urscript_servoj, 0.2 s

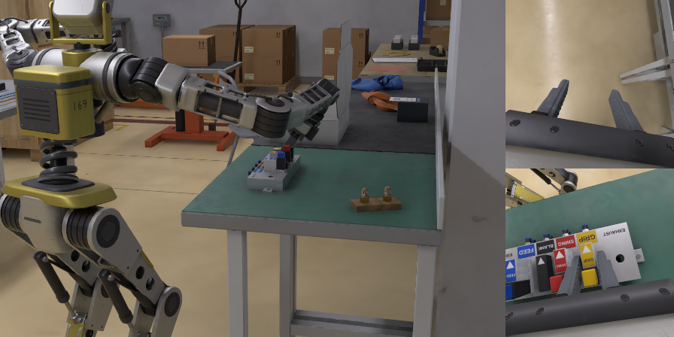R joints 41 68 -35 80 -74 102 -100, 395 -388 854, -17 54 -83, 95 30 0, 25. L joints 116 60 -96 133 -98 84 73, 408 200 1006, 50 0 -87, 0 -100 0, 64. Torso joints 337. Base. Camera -1259 -1303 1340, 82 50 -27, 52 -85 -1
servoj([0.7116, 1.1849, -0.6068, 1.3914, -1.2914, 1.7848, -1.7447]) # right
rq_move(198) # right
servoj([2.0260, 1.0410, -1.6764, 2.3141, -1.7095, 1.4720, 1.2812]) # left
rq_move(107) # left
set_torso([0.337])
set_base([0.000, 0.000, 0.0000])

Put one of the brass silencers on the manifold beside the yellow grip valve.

servoj([0.7128, 1.1850, -0.6069, 1.3918, -1.2916, 1.7863, -1.7435]) # right
rq_move(180) # right
